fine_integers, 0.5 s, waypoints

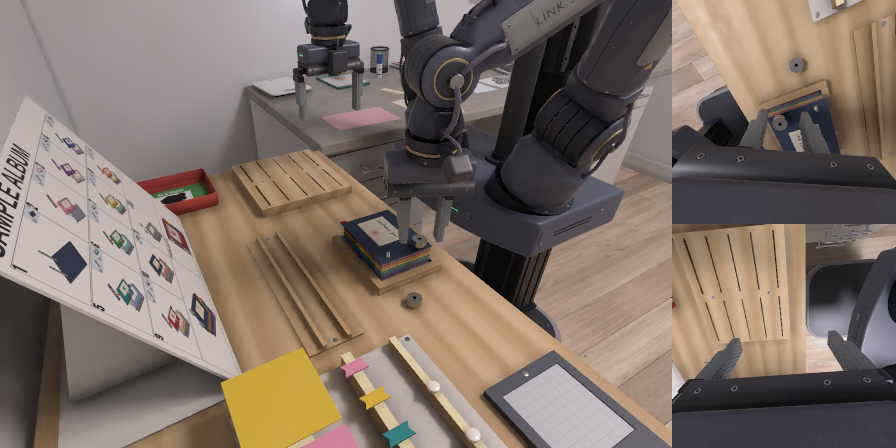R 374 -120 167, 0 0 -100, -100 -1 0, 110. L 406 228 85, 0 0 -100, 89 -45 0, 40. Base. Camera 722 581 413, -37 -74 -56, -89 46 -2
37422,-11959,16730,-22362,22036,31,11000,40641,22766,8501,26720,16502,-95,4046,0,0,0

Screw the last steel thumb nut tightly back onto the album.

37421,-11963,16726,-22366,22040,22,11000,43272,25728,7265,14956,27615,-5,4046,-9,4,4
